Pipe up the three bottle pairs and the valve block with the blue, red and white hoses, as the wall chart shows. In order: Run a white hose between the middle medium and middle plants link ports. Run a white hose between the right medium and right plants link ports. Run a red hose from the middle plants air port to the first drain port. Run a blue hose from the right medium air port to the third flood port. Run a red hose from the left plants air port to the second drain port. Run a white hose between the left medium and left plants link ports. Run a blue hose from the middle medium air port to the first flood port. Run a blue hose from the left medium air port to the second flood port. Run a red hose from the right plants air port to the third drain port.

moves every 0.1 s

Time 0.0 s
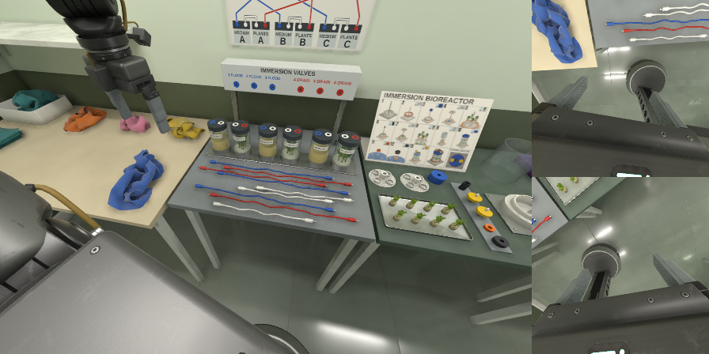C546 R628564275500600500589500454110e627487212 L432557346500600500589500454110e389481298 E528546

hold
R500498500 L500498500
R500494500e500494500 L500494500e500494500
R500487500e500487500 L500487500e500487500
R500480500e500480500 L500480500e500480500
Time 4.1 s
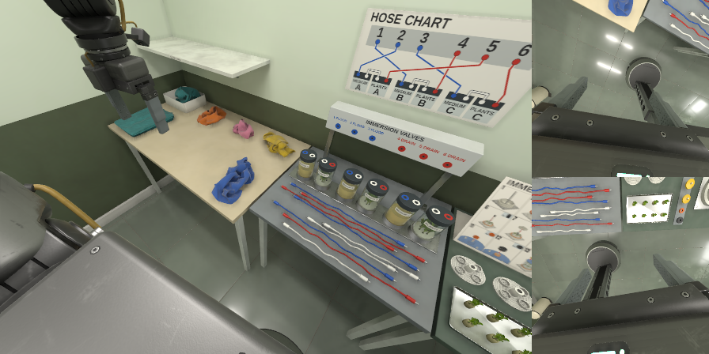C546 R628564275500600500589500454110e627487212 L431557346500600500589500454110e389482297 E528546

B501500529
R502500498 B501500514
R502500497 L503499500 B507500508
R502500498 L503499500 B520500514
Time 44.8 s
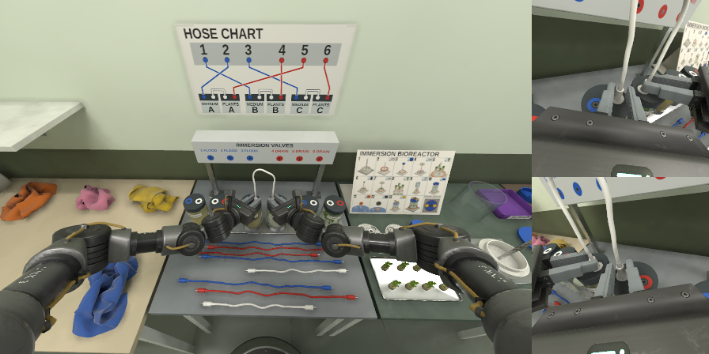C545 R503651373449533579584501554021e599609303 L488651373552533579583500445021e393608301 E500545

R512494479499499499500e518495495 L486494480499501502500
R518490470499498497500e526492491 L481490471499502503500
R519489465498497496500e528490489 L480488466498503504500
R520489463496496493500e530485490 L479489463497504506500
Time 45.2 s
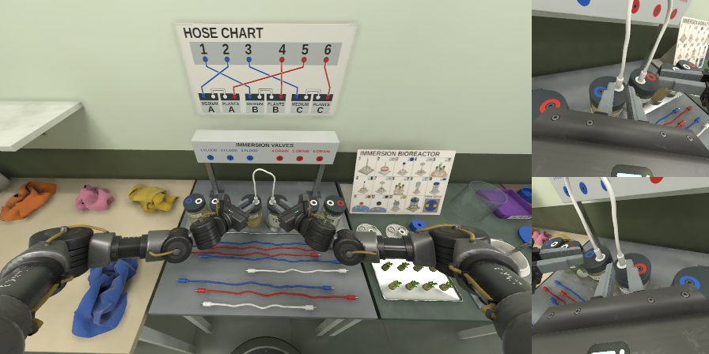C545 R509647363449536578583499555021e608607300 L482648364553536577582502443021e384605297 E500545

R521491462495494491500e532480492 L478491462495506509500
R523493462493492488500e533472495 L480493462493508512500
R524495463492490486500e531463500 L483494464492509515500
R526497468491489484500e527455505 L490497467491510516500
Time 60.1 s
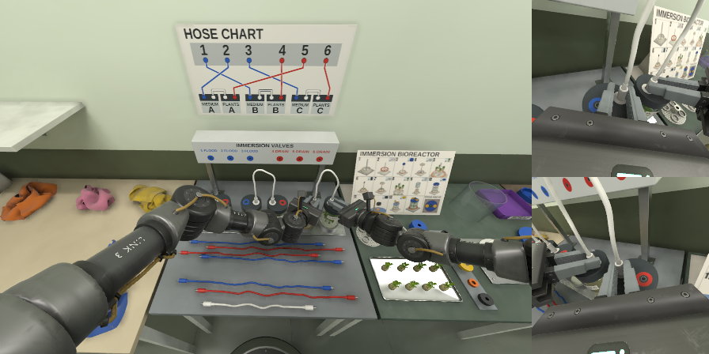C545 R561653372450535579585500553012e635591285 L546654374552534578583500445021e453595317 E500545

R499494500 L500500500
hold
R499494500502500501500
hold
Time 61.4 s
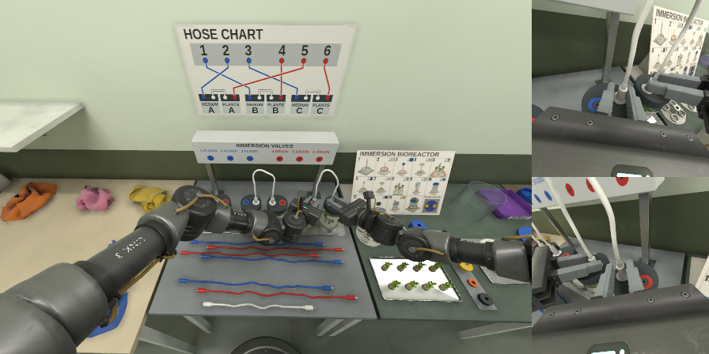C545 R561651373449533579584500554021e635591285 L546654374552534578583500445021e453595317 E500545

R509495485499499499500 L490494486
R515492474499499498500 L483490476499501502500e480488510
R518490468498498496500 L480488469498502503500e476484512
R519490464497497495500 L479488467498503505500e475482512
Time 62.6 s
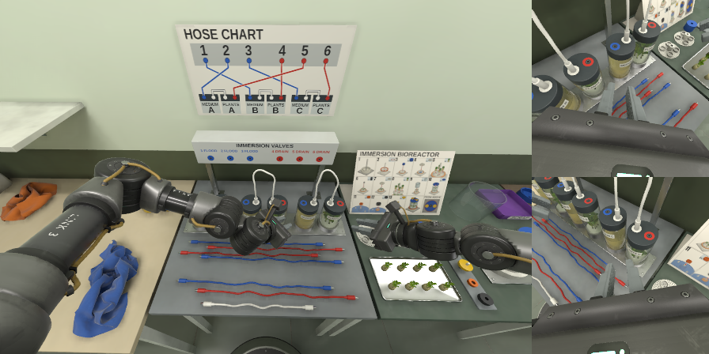C545 R572645340452567556566485574021e651568267 L513647342550566556564515425021e418580325 E500545

R485504488490490484500 L447504489491510517500e473468503
R484505489491490484500 L446505490491510517500e475466502
R482505491491490484500 L445506491491510517500
R481507491491489484500 L443508492491510517500
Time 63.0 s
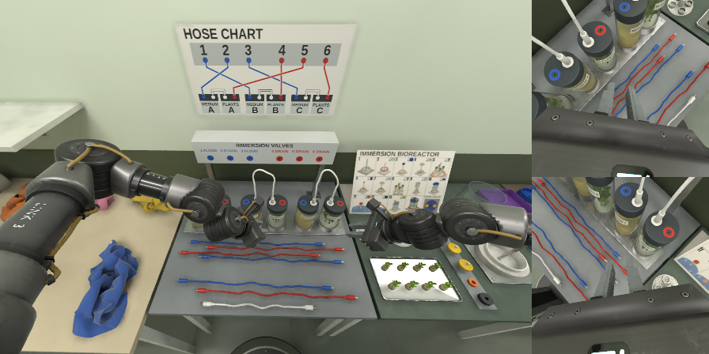C545 R567647336459580544554482582021e647566279 L495648339542580543552518416021e408568325 E500545

R480508492490489484500 L441508494491511518500
R480509493490490483500 L439509495491511517500e475475493
R481509495491490483500 L439510496491510517500
R480510496491490484500 L438511497491510517500
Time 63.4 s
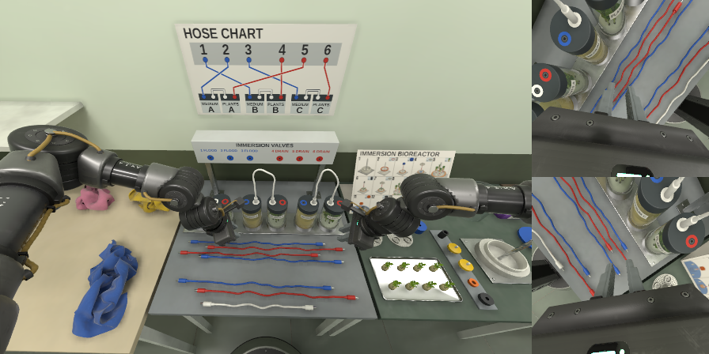C545 R559650333475593527535483592021e634563298 L470652336526593527533518407021e397559322 E500545

R480512496491490485500 L437512498491510517500
R479513498491491485500 L436513499492510516500e478489491
R480515499491491485500 L437515500492509515500e482491492
R479516500492491485500 L438517502493509515500e485496493
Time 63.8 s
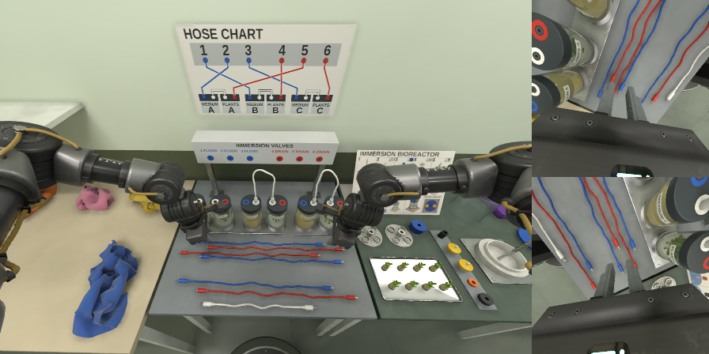C545 R551656332491599513521489597021e615561315 L445657336509599514518512402021e389555319 E500545

R480520501492491486500 L440520503493509515500e490501495
R482525502493491486500 L444525504493509514500e494510496
R485531503493491487500 L451530505493508514500e498519498
R488536504494492488500 L460536505494507512500
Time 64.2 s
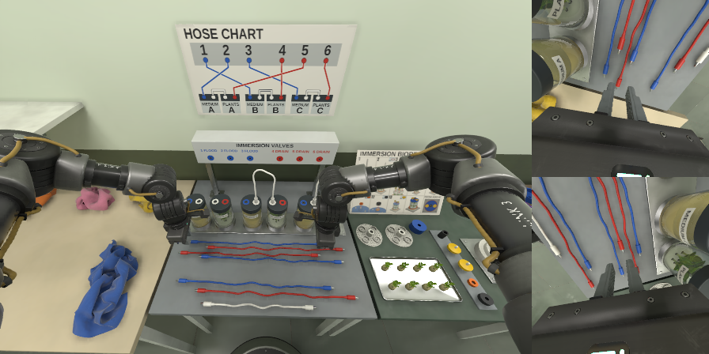C545 R544666333508600504507495600021e593565325 L425667337492600504505505400021e386558317 E500545

R491539504494494490500 L472538505495506510500
R495535504496496493500 L483535505497505508500e513529503
R498527503498497496500 L493527504498503505500e511528501
R500517502499498498500 L498517502499502503500
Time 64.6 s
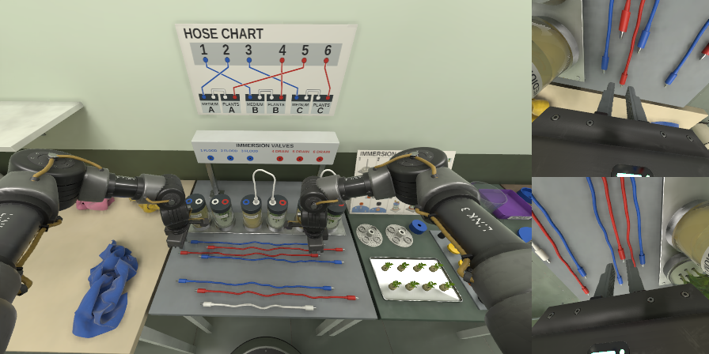C545 R542678334517599499502500600021e580574326 L418680339483599500499500400021e390569317 E500545

L500508501
hold
R500500500
hold
L500499500
hold
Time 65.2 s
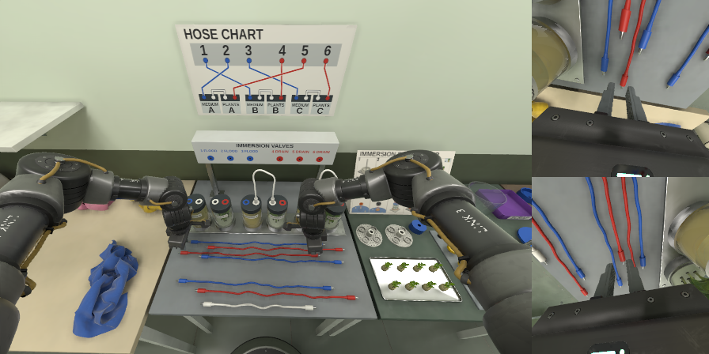C545 R542680335517598499501501600021e578576327 L418681339482598501498500400021e391572318 E500545

hold
hold
R502506500500500495500 L498505498500499505500
R505513501500500490500 L496511497500499509500
R506522501500500487500 L496519495500500513500
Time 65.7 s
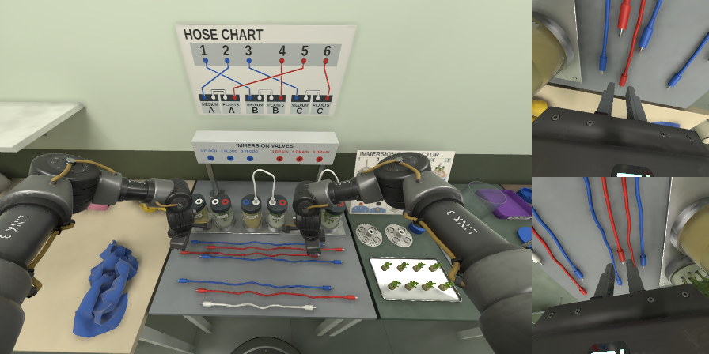C545 R543683335525597499501500600021e574578327 L417684339475597500499500400021e394573319 E500545

R507525501500501487500 L494522495500500513500
R505526501500500489500 L495523496500500511500
R504524500500500492500 L496522497501500508500
R502519500e481513496 L498518498
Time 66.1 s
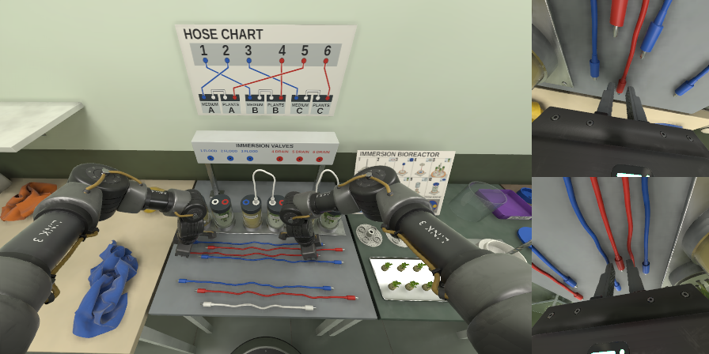C545 R545693335538593499502501600021e562586325 L416693337462593501498500400021e405581320 E500545

R501513500e490507498 L499513499
R501506500e495503500 L500506500
R501506500500500500500e499505498
R501506500500500500500
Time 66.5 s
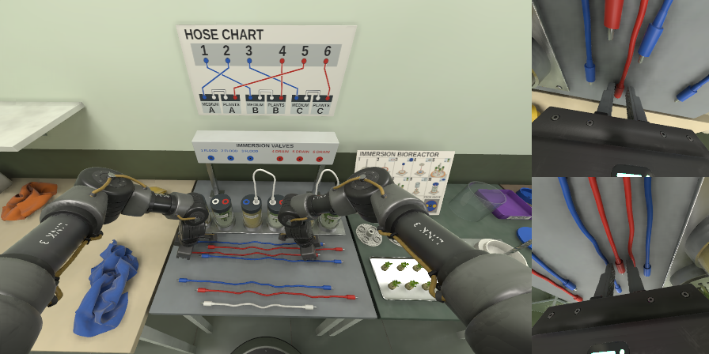C545 R545693336539592499502500600021e559587325 L416695337462593501498500400021e406584321 E500545

R501506500500500500494 L501501501500499500494
hold
L500501501500500500500
L500501503
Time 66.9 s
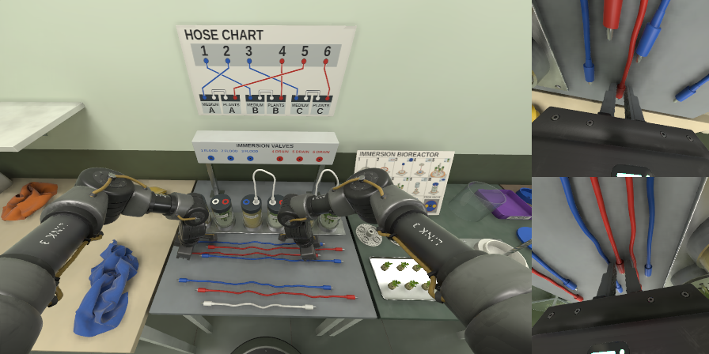C545 R545694336539592498502501600016e559587325 L416695337462593501499500400015e406584321 E500545

hold
hold
R501505502501500501484 L500501502500500500485
L500501502
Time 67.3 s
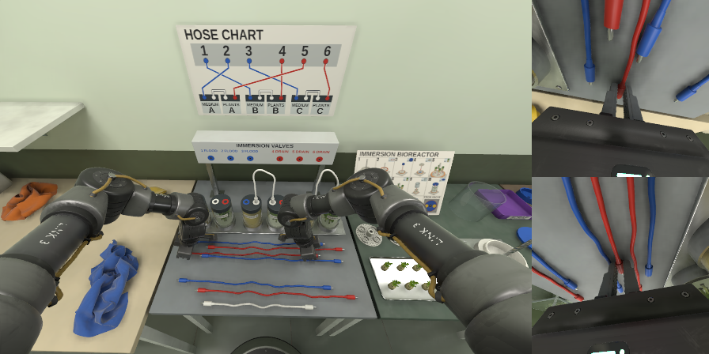C545 R545694335539592498502502600012e559587325 L416695337462593501498500400012e406584321 E500545

hold
hold
hold
hold
R498494503502499500500 L505490502500499499500
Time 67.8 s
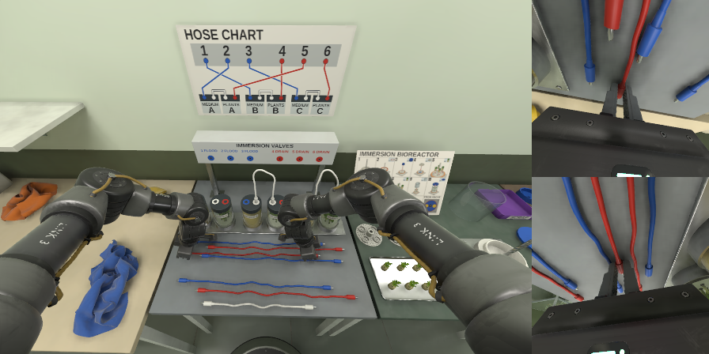C545 R545693335539592498502502600012e559587325 L416695337462593501499500400012e406584321 E500545

R494481503502497501500 L511478501501498498500
R490469502502495501500 L518469501502497496500
R488463500502493502500e502468510 L523468498503497493500
R487462498503490503500e498461511 L527468498505495491500
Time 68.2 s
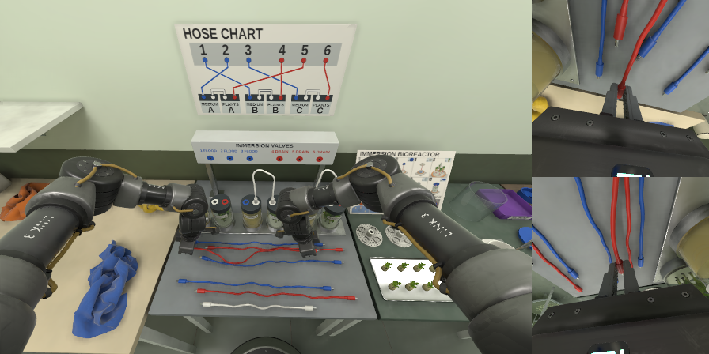C545 R541682335537593504494498600012e560580327 L423683337468595503502504400012e403577321 E500545

R486461498503488503500 L531468497506494489500
R484461498503486503500 L535470498507493487500
R483460500503484504500e497462505 L540470499507492484500
R484460501504483504500e497455505 L542472499508491483500
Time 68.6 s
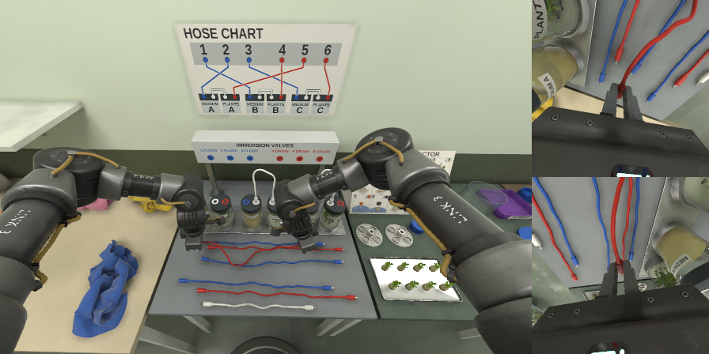C545 R535667335530594515475493597012e560565330 L436671336485598510514512402012e398571321 E500545

R485458502504482504500e497453504 L544471499508491483500
R485459503504482504500 L544475498508491483500
R485457506504482505500 L544474501509491483500
R487460507505482505500 L544479501509491482500
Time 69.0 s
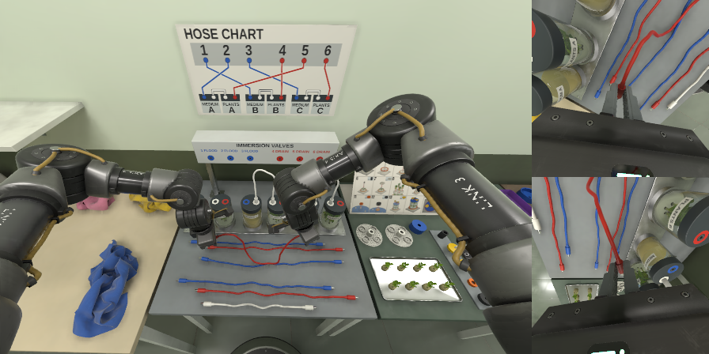C545 R530651337520594526454485587012e560549331 L453661336505598521529518406012e395568320 E500545

R488459508505483505500 L544479502509491483500
R488459509505482504500 L544480502509491482500
R487459509504482504500 L544481502509491483500
R488460510504482504500 L543482502509491483500e505509501
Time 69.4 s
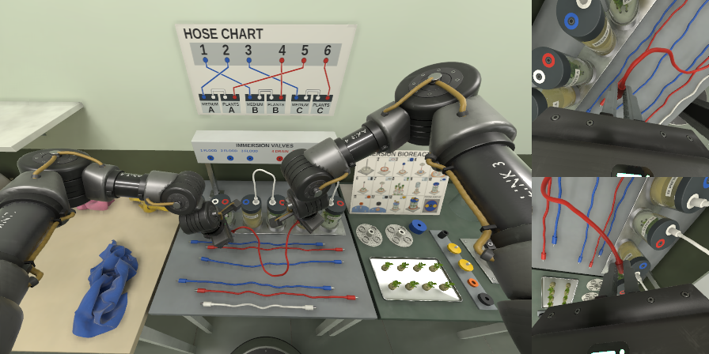C545 R525635340507593535435477573012e566536329 L470654337523591534544521413012e395570320 E500545

R488459511505482505500 L544482503509491483500e509510502
R490460512505482505500 L544482503509491482500e508514500
R490460513505482505500 L544483504509491482500
R491461515504482505500 L542483505509491482500
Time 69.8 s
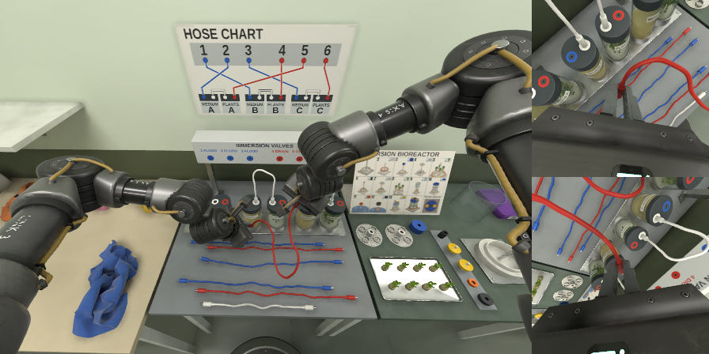C545 R521620344492591541422469554012e575526326 L486647339537580548559519422012e399575320 E500545

R491463517504482505500 L541484507509491483500
R493464521505482505500 L539484509509491483500
R495467524505483504500 L537484512509491483500e505531491
R497471531505483504500 L534484516509492483500e503530489
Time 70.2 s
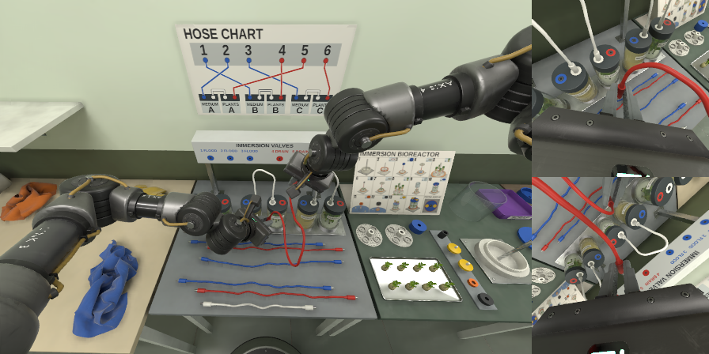C545 R518606353477587543414462532012e589521322 L501641343547564561572513432012e402586318 E500545

R499475538504482504500 L530485522509492483500e505525491
R504484548504483504500 L521488529509492484500e506519493
R508494554504485504500 L512491536508492486500e507511497
R509508557504488504500 L506494540507494488500e507507499
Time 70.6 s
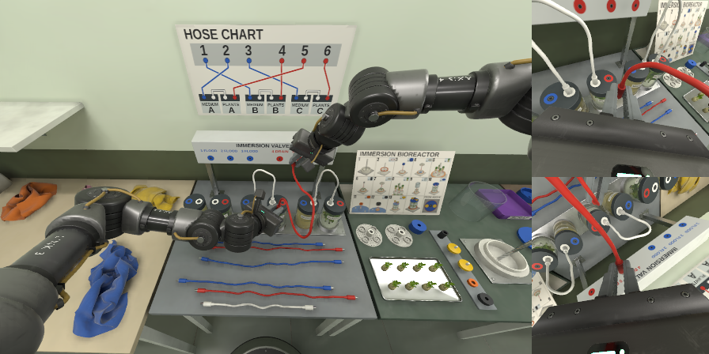C545 R520601371464584540411456512012e599525319 L509637354551548572580504441012e405593316 E500545

R506518554503490503500 L504496542506495490500e507505500
R497530543503492502500 L505498538505496492500e509504501
R487539529502495501500 L507500532503497494500e512503502
R481544514 L509502523
